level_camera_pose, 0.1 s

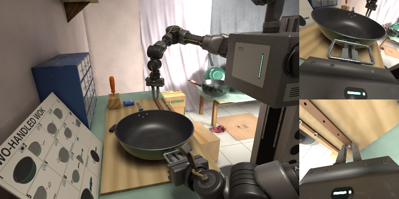R 20 427 1150, 0 100 0, -94 0 34, 18. L 60 410 506, -34 25 91, 94 0 35, 7. Base. Camera 475, -2 36 93, 100 5 0
R505607537500600500406500534018 L515603376466525591594500535007 B500500500

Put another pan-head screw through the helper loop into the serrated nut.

L515603377466525591594500535000
